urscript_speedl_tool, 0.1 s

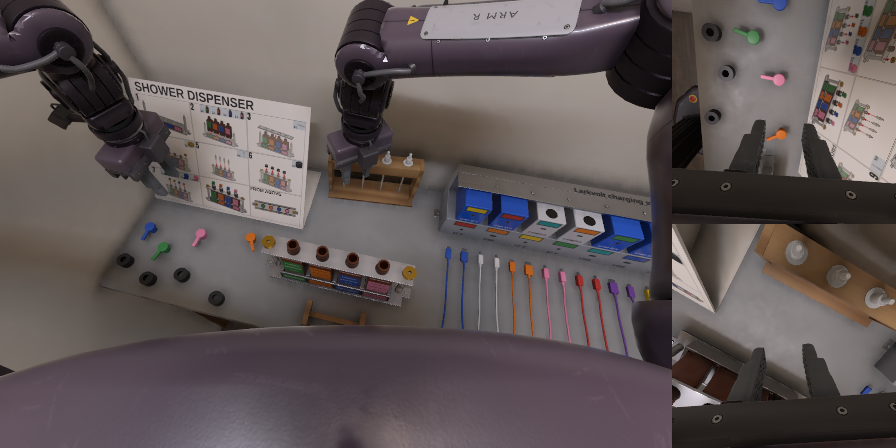R 42 491 389, -1 100 5, 91 -1 41, 35. L -325 453 343, 0 100 0, 21 0 98, 35. Base. Camera 679, 0 88 48, 100 0 0

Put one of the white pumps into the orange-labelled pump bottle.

speedl(in_tool([0.152, 0.130, -0.006, -0.01, 0.13, 0.42]), a=5) # right
rq_move(173) # right
speedl(in_tool([0.000, 0.000, 0.000, 0.00, 0.00, 0.00]), a=5) # left
rq_move(173) # left
set_base([0.000, 0.000, 0.00])
